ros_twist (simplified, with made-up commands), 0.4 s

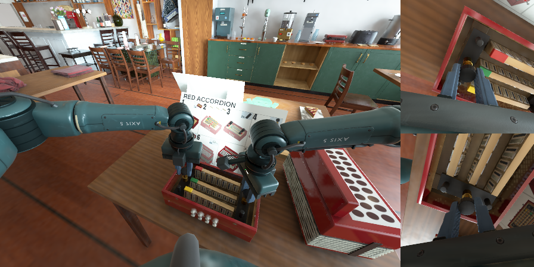R 339 -162 117, 0 -1 -100, 99 16 0, 24. L 432 23 117, 0 1 -100, -26 -97 -1, 24. Base. Head -4 38. Camera 115 -6 523, 78 -6 -62, -7 -100 0

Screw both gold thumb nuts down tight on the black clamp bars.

right_twist: {linear: {x: 0.000, y: -0.001, z: 0.000}, angular: {x: 0.00, y: -0.01, z: -2.07}}
right_gripper: {position: 0.000}
left_twist: {linear: {x: 0.000, y: 0.002, z: 0.000}, angular: {x: 0.00, y: 0.01, z: -2.06}}
left_gripper: {position: 0.000}
cmd_vel: {linear: {x: 0.000, y: 0.000}, angular: {z: 0.000}}
head: {pan: 0.00, tilt: 0.00}
